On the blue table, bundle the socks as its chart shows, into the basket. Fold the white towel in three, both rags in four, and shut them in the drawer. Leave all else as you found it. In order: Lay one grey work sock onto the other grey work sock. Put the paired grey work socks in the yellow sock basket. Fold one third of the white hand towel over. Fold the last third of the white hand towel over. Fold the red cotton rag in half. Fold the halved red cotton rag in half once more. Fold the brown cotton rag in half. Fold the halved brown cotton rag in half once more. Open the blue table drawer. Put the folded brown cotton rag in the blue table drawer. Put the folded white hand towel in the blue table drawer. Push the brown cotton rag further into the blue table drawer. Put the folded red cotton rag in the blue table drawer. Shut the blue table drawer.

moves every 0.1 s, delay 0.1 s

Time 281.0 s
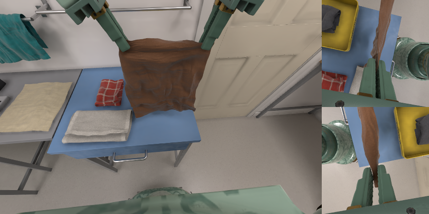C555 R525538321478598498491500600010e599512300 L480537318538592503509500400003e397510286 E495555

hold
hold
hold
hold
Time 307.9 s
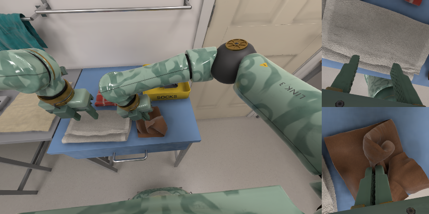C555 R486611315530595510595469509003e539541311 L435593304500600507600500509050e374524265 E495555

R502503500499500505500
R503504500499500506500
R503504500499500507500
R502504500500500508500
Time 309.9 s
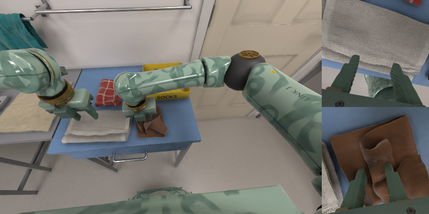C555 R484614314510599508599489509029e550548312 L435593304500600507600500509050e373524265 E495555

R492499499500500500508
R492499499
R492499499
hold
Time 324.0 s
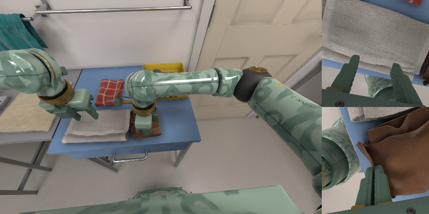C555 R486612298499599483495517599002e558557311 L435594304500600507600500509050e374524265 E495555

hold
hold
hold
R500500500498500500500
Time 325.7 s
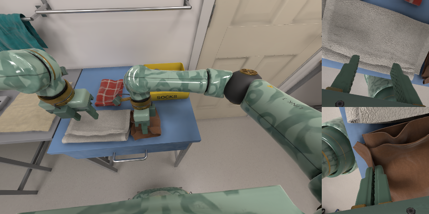C555 R485614301503594466491534594002e555559310 L435594304500600507600500509050e374524265 E495555

R500498506500500500515
R499498508
R499498508500500500508
R499498507
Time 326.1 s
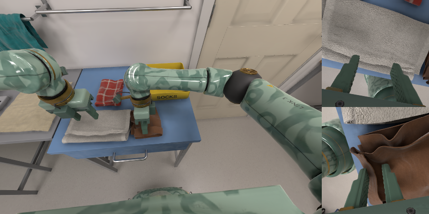C555 R484614303503594466491534594022e554559310 L435594304500600507600500509050e373524265 E495555

R500498506
R500498504
hold
hold
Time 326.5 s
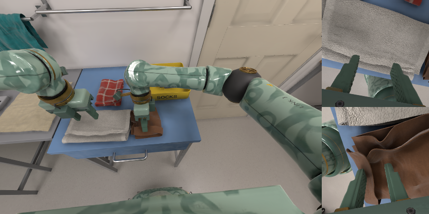C555 R484613306503594466491534594030e553558310 L435594304500600507600500509050e374524265 E495555

hold
hold
R500497501501500500500e500501500
R500493503503500500500e501500500
R501489506505500500500e502493502
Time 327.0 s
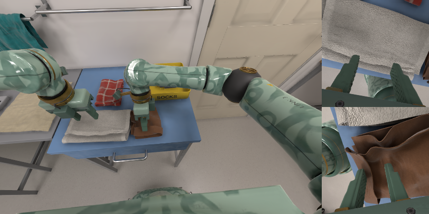C555 R484612306503594467491533594030e553558310 L435594304500600507600500509050e374524265 E495555

R502486508506500500500
R502484509506500501500
R501484508506500501500
R501487507505500500500
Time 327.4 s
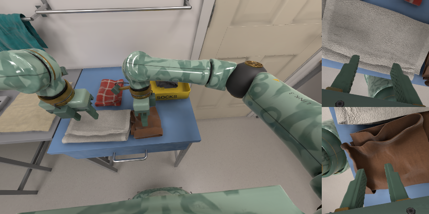C555 R485607309502597475491525596030e555554311 L435594304500600507600500509050e374524265 E495555

R501491504504500500500
R501495502
hold
hold
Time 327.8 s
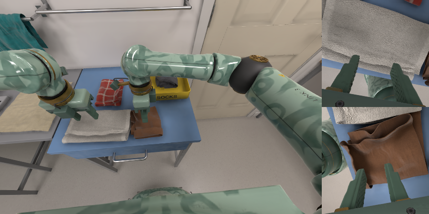C555 R485604311502598479491521597030e555551312 L435594304500600507600500509050e374524265 E495555

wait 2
B498502500
B493506500
B485512500
L499499498500500500500 B477518500
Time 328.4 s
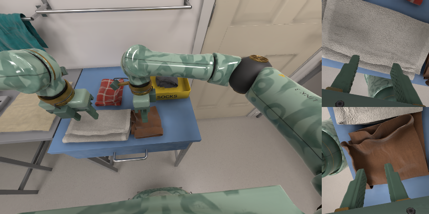C555 R485604311502598479491521597030e554551310 L435594304500600507600500509050e372524264 E495555

B470523500
B465527500
B462530500
B460531500
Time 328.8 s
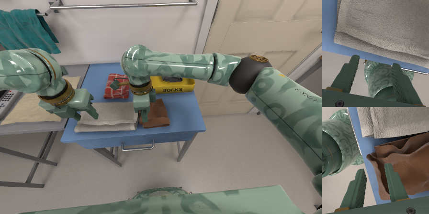C555 R485604311502598479491521597030e555551312 L435594304499600507600500509050e373524265 E495555

B460531500
B462530500
B466527500
B472522500
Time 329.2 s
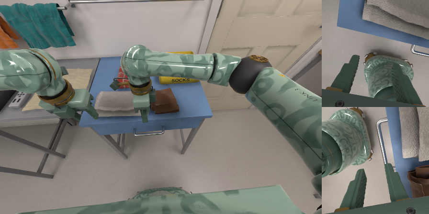C555 R485604311502598479491521597030e554551311 L435594304500600507600500509050e372524264 E495555

B479517500
B486511500
hold
hold
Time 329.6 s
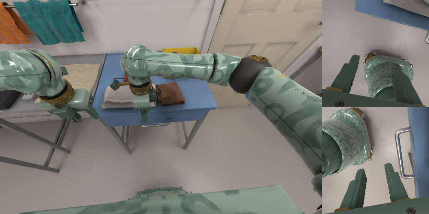C555 R485604311502598479491521597030e556551312 L435594304500600507600500509050e374524266 E495555

hold
hold
hold
R502501497503500500500
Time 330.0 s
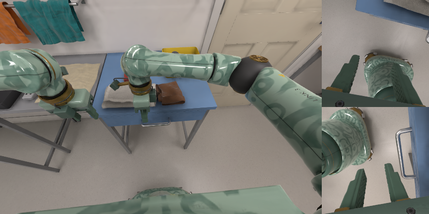C555 R485604311502598479491521597030e555551312 L435594304500600507600500509050e374524265 E495555

R504504496506500501500
R506508495510500501500
R507510494512500501500
R508513494514500501500
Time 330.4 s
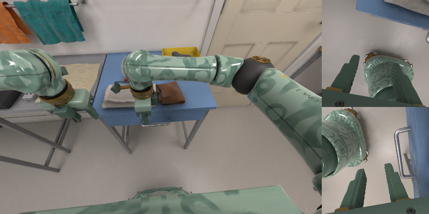C555 R486605310501599487491513599030e558552312 L435594304500600507600500509050e374524266 E495555

R508514496515500501500
R508515498516500501500
R507516499516500501500
R506517500516500501500
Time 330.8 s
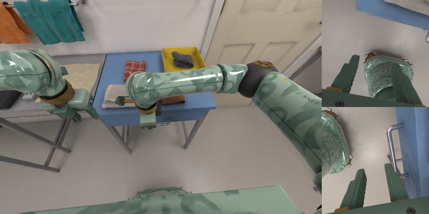C555 R489611308499600509491491599030e561555311 L435594304500600507600500509050e374524266 E495555

R505517501516500502500
R505517502516500502500e502517495
R505518503516500501500
R504519505515500501500
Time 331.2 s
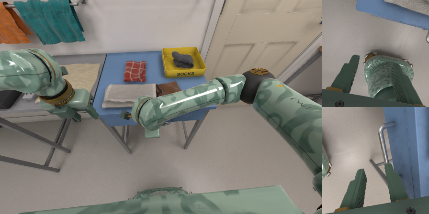C555 R492618309497595532491468594030e563560310 L435594304500600507600500509050e374524266 E495555

R503520508516500502500
R503522510516500502500
R502523512516500501500
R502522513515500501500
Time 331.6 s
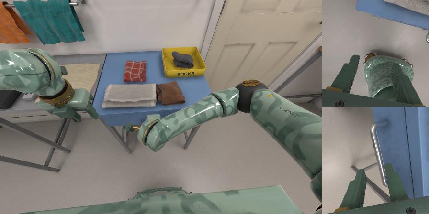C555 R493627312495585552492448585030e563567307 L435593304500600507600500509050e374524265 E495555

R501520512514500501500
R501517510511500501500
R500513508508500501500
R500507505504500501500
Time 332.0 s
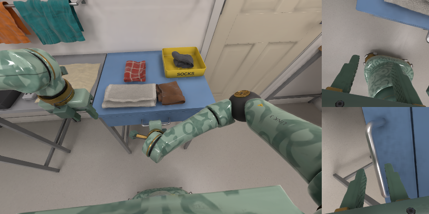C555 R494636317494573568493432573030e561574304 L435593304500600507600500509050e374524265 E495555

hold
hold
hold
R500501502
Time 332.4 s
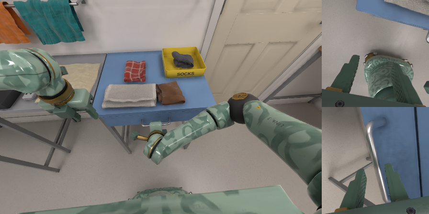C555 R494638318494571570494429570030e561575303 L435593304500600507600500509050e374524265 E495555

R500502504
R500504506
R499506508
R499507509
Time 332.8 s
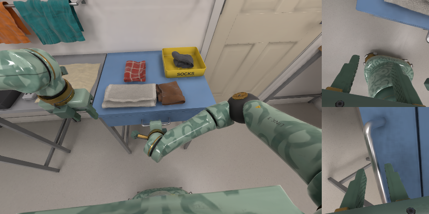C555 R494639320494571570493429570030e561574303 L435593304500600507600500509050e374524265 E495555

R499506509
R500505507
R500504505
hold
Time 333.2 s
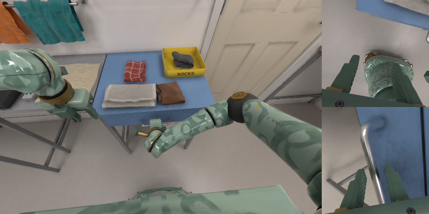C555 R493642324494571570494429571030e561574303 L435593304500600507600500509050e374524265 E495555

hold
hold
R500499500500500500470
hold
hold
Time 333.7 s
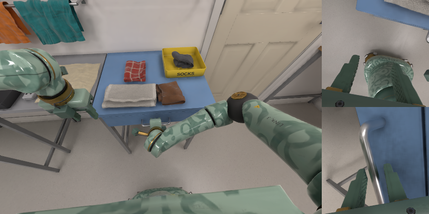C555 R493642324494571570493429570011e560574303 L435593304500600507600500509050e374524265 E495555

hold
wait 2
R500500497e498498500
R500500495
R501500492
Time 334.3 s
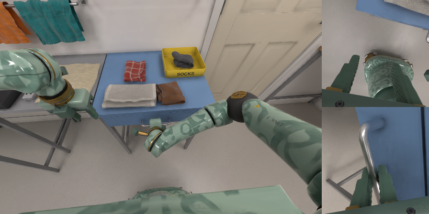C555 R493642324494571570493429570012e560574303 L435594304500600507600500509050e374524265 E495555

R501500488499500500500
R501500487
R501500486498500500500
R501500486
